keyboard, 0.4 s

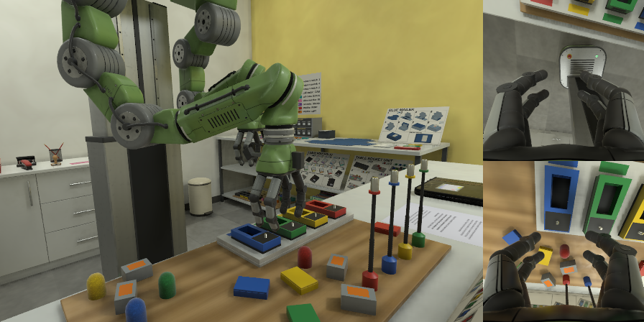R 72 207 547, 0 100 0, 66 0 75, 68, tips 18 -42 147, 18 42 147, -18 41 147, -18 -42 147. L 32 141 856, 0 100 0, -64 0 -77, 49, tips 18 33 147, 18 -32 147, -18 -32 147, -18 32 147. Base. Camera 1057, -1 17 99, 100 3 0

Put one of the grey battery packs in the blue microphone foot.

R> d64 f19 s46 q10 L> d1
